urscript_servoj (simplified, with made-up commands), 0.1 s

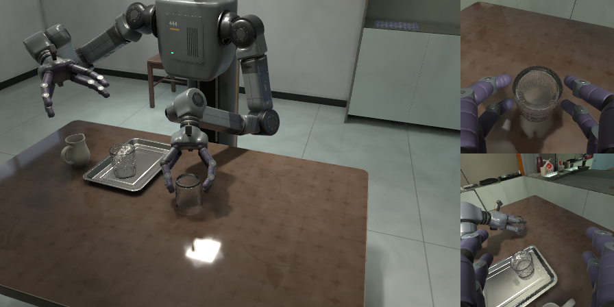R joints 25 51 -16 125 94 -58 71, 636 -81 265, 35 85 -38, 90 -42 -11, 151, tips 22 -87 176, 22 87 176, -22 87 176, -22 -87 176. L joints 2 18 -19 121 -19 -82 137, 655 302 72, 69 33 -64, 44 -90 0, 82, tips 22 51 176, 22 -51 176, -22 -50 176, -22 50 176. Torso joints 527. Camera 1467 781 712, -80 -34 -49, -41 91 2
right: servoj([0.4366, 0.8950, -0.2763, 2.1788, 1.6403, -1.0079, 1.2415])
right: rq_move(0)
right: set_thumb([0.022, -0.087, 0.176])
right: set_index([0.022, 0.087, 0.176])
right: set_middle([-0.022, 0.087, 0.176])
right: set_ring([-0.022, -0.087, 0.176])
left: servoj([0.0278, 0.3150, -0.3241, 2.1165, -0.3287, -1.4391, 2.3922])
left: rq_move(116)
left: set_thumb([0.022, 0.051, 0.176])
left: set_index([0.022, -0.051, 0.176])
left: set_middle([-0.022, -0.050, 0.176])
left: set_ring([-0.022, 0.050, 0.176])
set_torso([0.527])

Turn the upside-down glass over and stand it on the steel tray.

right: servoj([0.4394, 0.8948, -0.2759, 2.1785, 1.6411, -1.0096, 1.2432])
right: rq_move(9)
right: set_thumb([0.022, -0.079, 0.176])
right: set_index([0.022, 0.079, 0.176])
right: set_middle([-0.022, 0.079, 0.176])
right: set_ring([-0.022, -0.079, 0.176])
left: servoj([0.0271, 0.3151, -0.3233, 2.1151, -0.3285, -1.4363, 2.3922])
left: rq_move(130)
left: set_thumb([0.022, 0.047, 0.176])
left: set_index([0.022, -0.045, 0.176])
left: set_middle([-0.022, -0.045, 0.176])
left: set_ring([-0.022, 0.045, 0.176])
